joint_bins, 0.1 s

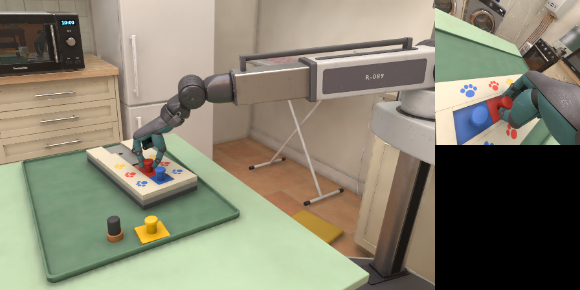R joints 14 84 161 -12 -47 23, 779 -195 69, 4 1 -100, 86 -51 3, 15, tips 14 31 121, 24 62 123, 6 61 121, -8 29 64, -17 31 56. Torso joints 635. Camera 886 648 470, -31 -87 -38, -94 33 2

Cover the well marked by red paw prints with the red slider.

128 128 128 128 128 128 47 128 128 128 129 129 128 128 128 128 128 128 128 128 128 128 128
